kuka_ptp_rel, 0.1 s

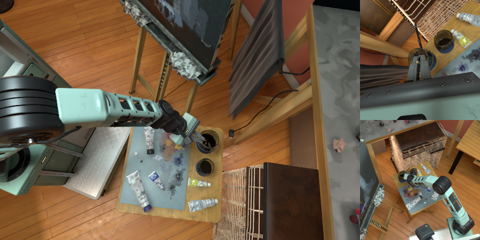R joints -29 45 9 100 77 -27 149, 801 201 879, 71 6 -71, -23 -93 -30, 4. Torso joints 625. Camera 758 10 1617, -8 30 -95, 93 36 4

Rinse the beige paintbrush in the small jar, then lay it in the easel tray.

GRIP(0.0)
